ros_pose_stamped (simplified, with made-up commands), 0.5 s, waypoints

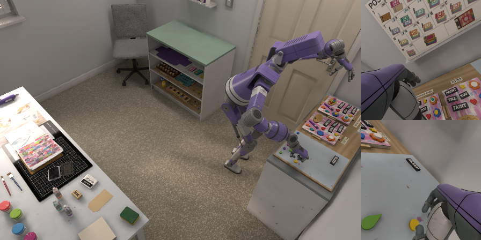R 445 -357 46, 0 0 -100, 98 18 0, 17, tips 17 24 106, 17 69 107, 6 44 74, -10 40 66. L 476 162 399, 0 0 -100, -100 0 0, 96, tips 15 12 123, 21 -106 124, 4 -106 125, -13 -107 122. Base. Camera 321 -1618 1440, -37 59 -72, 84 54 1
right_pose: {position: {x: 0.4452, y: -0.3575, z: 0.0462}, orientation: {x: 0.640, y: 0.768, z: 0.000, w: 0.001}}
right_gripper: {position: 0.0171}
right_thumb: {thumb_x: 0.0166, thumb_y: 0.0245, thumb_z: 0.1064}
right_index: {index_x: 0.0172, index_y: 0.0694, index_z: 0.1074}
right_middle: {middle_x: 0.0060, middle_y: 0.0437, middle_z: 0.0740}
right_ring: {ring_x: -0.0100, ring_y: 0.0403, ring_z: 0.0659}
left_pose: {position: {x: 0.4762, y: 0.1617, z: 0.3989}, orientation: {x: -0.707, y: 0.707, z: 0.000, w: 0.001}}
left_gripper: {position: 0.0960}
left_thumb: {thumb_x: 0.0151, thumb_y: 0.0120, thumb_z: 0.1231}
left_index: {index_x: 0.0211, index_y: -0.1057, index_z: 0.1242}
left_middle: {middle_x: 0.0040, middle_y: -0.1062, middle_z: 0.1253}
left_ring: {ring_x: -0.0125, ring_y: -0.1069, ring_z: 0.1215}
base: {forward: 0.0000, left: 0.0000, turn_left: 0.000}

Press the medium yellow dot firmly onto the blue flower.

right_pose: {position: {x: 0.4443, y: -0.3580, z: 0.0342}, orientation: {x: 0.640, y: 0.768, z: -0.001, w: 0.000}}
right_gripper: {position: 0.0172}
right_thumb: {thumb_x: 0.0167, thumb_y: 0.0244, thumb_z: 0.1070}
right_index: {index_x: 0.0172, index_y: 0.0694, index_z: 0.1073}
right_middle: {middle_x: 0.0061, middle_y: 0.0435, middle_z: 0.0739}
right_ring: {ring_x: -0.0100, ring_y: 0.0403, ring_z: 0.0658}
left_pose: {position: {x: 0.4766, y: 0.1619, z: 0.3988}, orientation: {x: -0.707, y: 0.707, z: 0.001, w: 0.001}}
base: {forward: 0.0001, left: 0.0001, turn_left: 0.000}
